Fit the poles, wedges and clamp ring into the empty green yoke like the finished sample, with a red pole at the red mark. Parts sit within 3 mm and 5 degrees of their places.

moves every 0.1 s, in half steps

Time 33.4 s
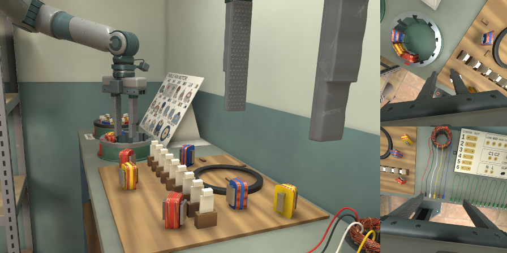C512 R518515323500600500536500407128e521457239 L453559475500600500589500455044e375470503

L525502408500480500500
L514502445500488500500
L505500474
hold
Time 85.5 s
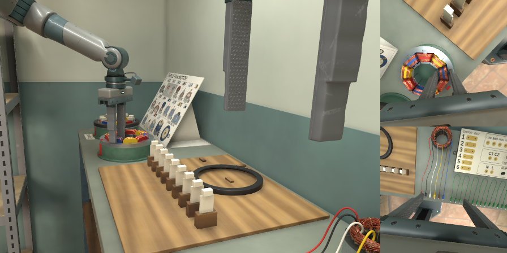C512 R518515323500600500536500407128e521457239 L441569500499600501462500407037e364464502

L498474499
L504456495500498500493
L527444478500484500500
L557444459500466500500
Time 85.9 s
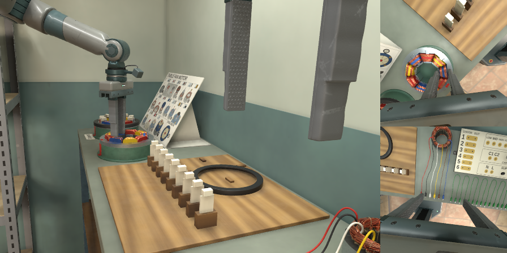C512 R518515323500600500536500407128e521457239 L443562498500600501467500406030e364462503

L586456438500446500500
L605470427500430500500
L614482419498420499500
L614490419498420499500
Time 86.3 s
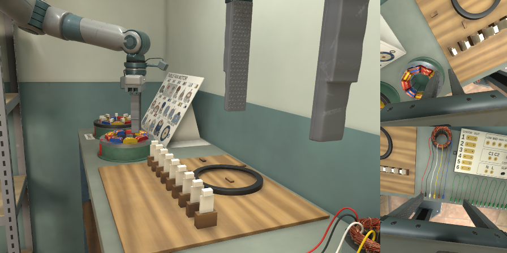C512 R518515323500600500536500407128e521457239 L461557486500600500508500400030e377470503

L597496431498432499500
L576498445500450500500e584538487
L546498467501470498500
hold
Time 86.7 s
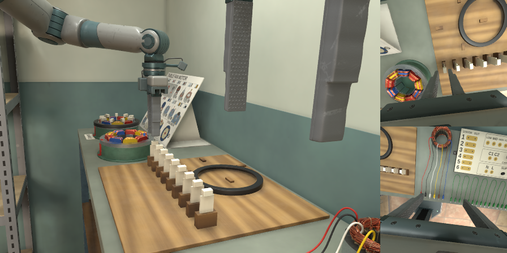C512 R518515323500600500536500407128e521457239 L474557478500600500536500407030e392478501

hold
hold
hold
hold
hold
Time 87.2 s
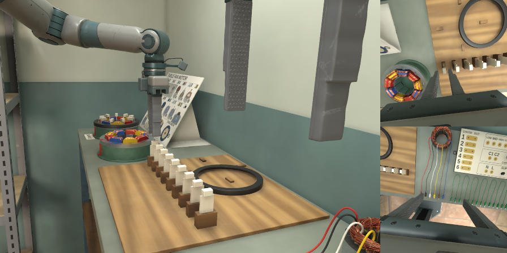C512 R518515323500600500536500407128e521457239 L474557477500600500536500407030e393478500

hold
L498500499
hold
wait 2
L498512496500502500500
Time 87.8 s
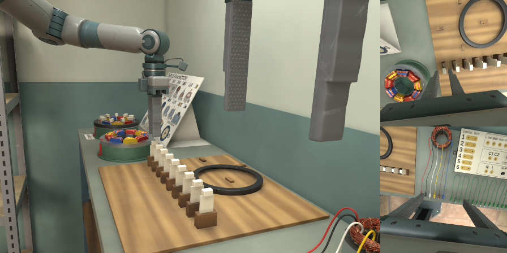C512 R518515323500600500536500407128e521457239 L474557478500600500536500407030e393478500

L498526493500504500500
L498536493
L498532496
L500522497
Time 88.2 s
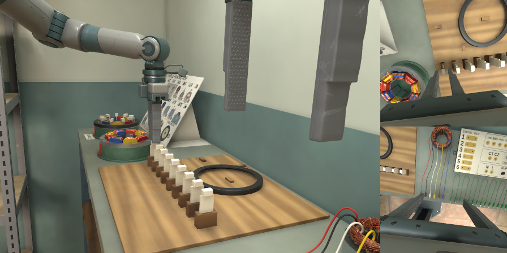C512 R518515323500600500536500407128e521457239 L474563477500600500535500406030e393480500

L498512499500500500470
hold
hold
hold
L498496499
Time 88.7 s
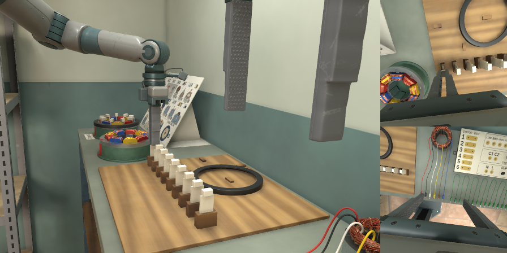C512 R518515323500600500536500407128e521457239 L474564477500600500535500406011e393481499

L498480499
L498458499
L498434499
L495422504500498500500
